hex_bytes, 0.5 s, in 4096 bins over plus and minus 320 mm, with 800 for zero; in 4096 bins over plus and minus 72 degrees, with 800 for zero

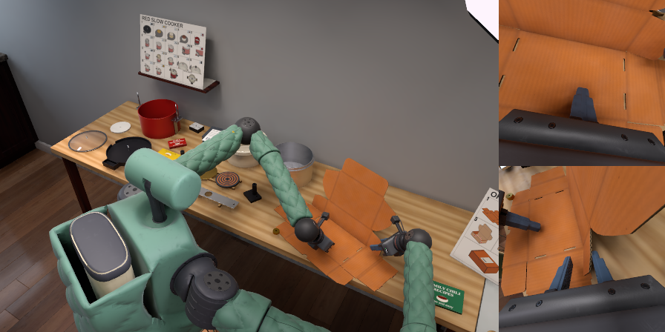R 464 1231 1069, -40 72 57, 82 -1 58, 37. L 286 1271 1111, 51 78 36, 57 0 -82, 0. Base. Camera 1289, -1 62 79, 100 2 0

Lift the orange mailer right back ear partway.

7267A37018017F3ABFBFF85F7D97B07717587AEFFF800800800
